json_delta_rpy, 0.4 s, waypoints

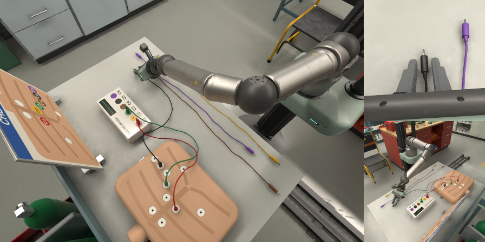R 478 -559 22, 16 -75 -65, -98 -21 0, 21. Camera 766 24 741, -32 -32 -89, -74 67 2

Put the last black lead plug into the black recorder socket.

{"arm": {"position": {"x": 1.1, "y": -3.7, "z": -6.0}, "rotation": {"roll": 0.0, "pitch": -0.1, "yaw": 0.0}}}
